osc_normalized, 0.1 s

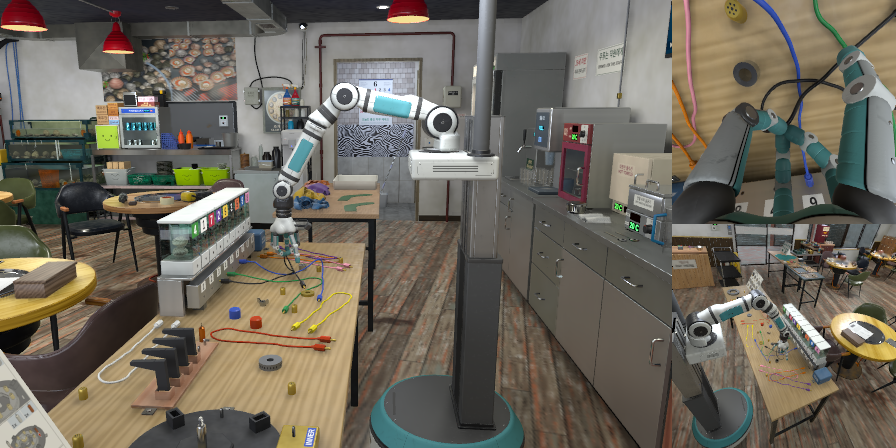R 634 51 892, 0 0 -100, 92 40 0, 0, tips 0 -8 136, 89 -29 145, 5 5 136, -6 5 137, -89 -29 145. Base. Camera 240 1943 1418, 10 -97 -21, -99 -10 -1

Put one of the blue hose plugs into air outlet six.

[0.006, -0.022, -0.039, 0.000, 0.000, 0.000, 0.99, 0.000, 0.000, 0.000, 0.000, 0.000, 0.000, 0.000, 0.000, 0.000, 0.000, 0.000, 0.000, 0.000, 0.000, 0.000, 0.000, 0.000, 0.000]
